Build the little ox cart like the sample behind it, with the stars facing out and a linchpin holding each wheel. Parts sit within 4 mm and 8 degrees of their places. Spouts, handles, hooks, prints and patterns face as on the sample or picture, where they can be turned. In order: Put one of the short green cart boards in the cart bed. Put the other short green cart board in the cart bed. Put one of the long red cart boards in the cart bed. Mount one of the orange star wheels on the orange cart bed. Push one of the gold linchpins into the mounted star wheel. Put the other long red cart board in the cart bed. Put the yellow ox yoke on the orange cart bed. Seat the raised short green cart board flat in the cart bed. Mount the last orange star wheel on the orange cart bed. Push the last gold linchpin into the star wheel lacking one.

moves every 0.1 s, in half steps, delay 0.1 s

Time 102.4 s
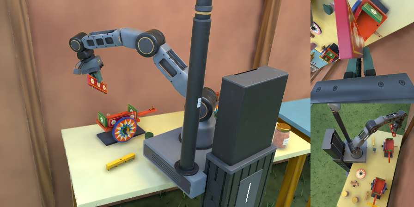C526 R440634573538592505410536526009e498575536

R538570545547536495500
R535582537547536495500
R531590531547536495500
R528592526547534495500
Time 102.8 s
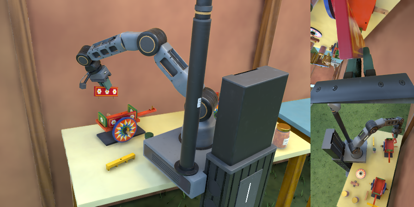C526 R449648584546585526423524559009e498575537

R522586520541530495500
R518574514534526496500
R512552509522518498500
R509534506514510497500
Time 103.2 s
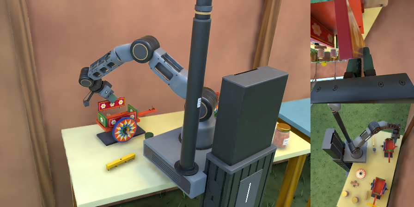C526 R454665588556573538440505580010e491583539

R503526503
hold
R504522500
hold
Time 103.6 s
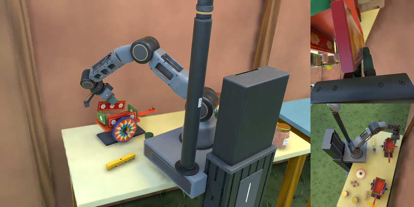C526 R455667589554575538443499582009e491584540

hold
R506520502507500483500
R507520505506500481500
R509520506506500481500
